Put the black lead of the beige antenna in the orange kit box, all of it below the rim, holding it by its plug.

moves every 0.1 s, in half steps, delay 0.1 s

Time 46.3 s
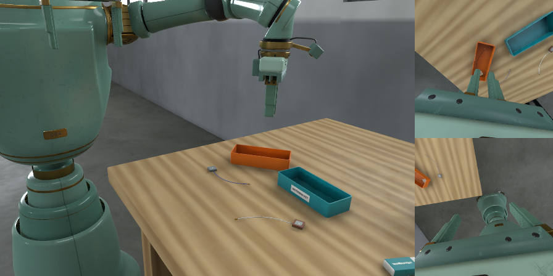C520 R439514404500600500419500442110e373467373 L533552418500600500469500405018e506490485

hold
hold
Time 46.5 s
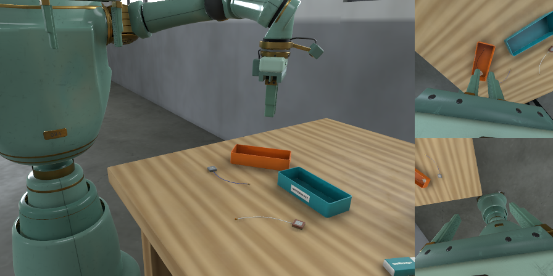C520 R439514404500600500419500442110e373467373 L533552418500600500469500405018e506490485

done
